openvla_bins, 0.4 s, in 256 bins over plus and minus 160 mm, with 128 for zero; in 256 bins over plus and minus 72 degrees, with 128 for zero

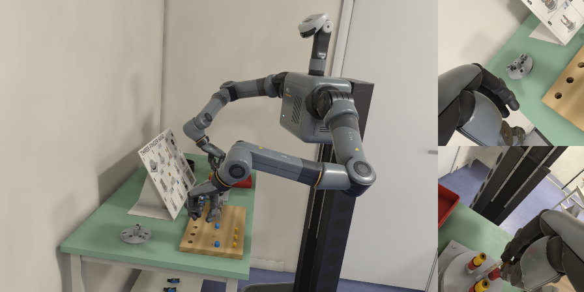R -10 111 1572, -1 96 28, 97 7 -21, 1, tips 16 38 123, 24 57 124, 6 55 124, -14 42 56. L -50 211 1056, -8 96 29, 90 19 -40, 23, tips 16 -27 124, 25 -67 125, 6 -66 125, -13 -40 67. Base. Camera 679, 8 -95 -29

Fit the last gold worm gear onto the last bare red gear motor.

128 130 129 128 128 128 0 128 128 128 128 128 128 128 128 128 128 128 128 128 128 128 128 128 128 61 128 128 128 128 128 128 128 128 128 128 128 128 128 128 128
